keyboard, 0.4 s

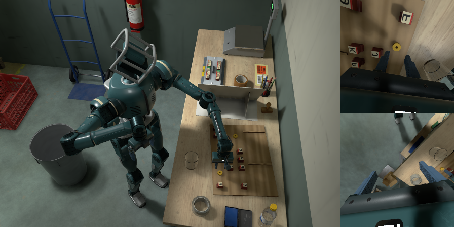R -167 1214 795, 0 100 0, 72 0 69, 110. L 249 1474 851, 0 100 0, -100 0 5, 40. Base. Camera 1560, -2 76 65, 100 3 0

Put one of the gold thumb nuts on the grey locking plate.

L> d3 f38 s3
